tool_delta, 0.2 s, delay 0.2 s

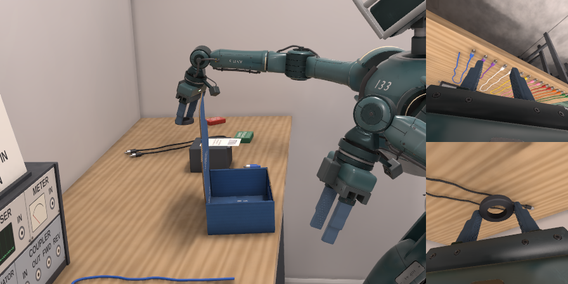R -115 482 1973, -31 94 15, -44 -1 -90, 60. L 163 443 988, -41 91 -6, 16 1 -99, 51. Base. Camera 595, -1 28 96, 100 5 0

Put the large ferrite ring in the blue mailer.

R540539476498500496490 L500500500 B500500500
